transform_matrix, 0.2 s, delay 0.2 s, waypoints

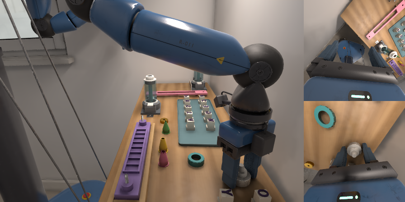R 440 -507 14, 0 0 -100, 100 9 0, 49. L 402 171 218, 18 -6 -98, 18 -98 10, 94. Base. Camera 170 -747 312, 31 88 -37, 93 -35 -5
right matrix: -0.085 0.996 -0.005 0.440 0.996 0.085 -0.003 -0.507 -0.003 -0.005 -1.000 0.014; gripper: 0.049
left matrix: 0.967 0.181 0.178 0.402 0.195 -0.979 -0.065 0.171 0.162 0.097 -0.982 0.218; gripper: 0.094
base: 0.000 0.000 0.000

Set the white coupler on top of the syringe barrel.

right matrix: -0.085 0.996 -0.011 0.440 0.996 0.085 0.005 -0.507 0.006 -0.010 -1.000 0.014; gripper: 0.035
left matrix: 0.967 0.182 0.178 0.401 0.196 -0.979 -0.061 0.171 0.163 0.094 -0.982 0.218
base: 0.000 0.000 0.001
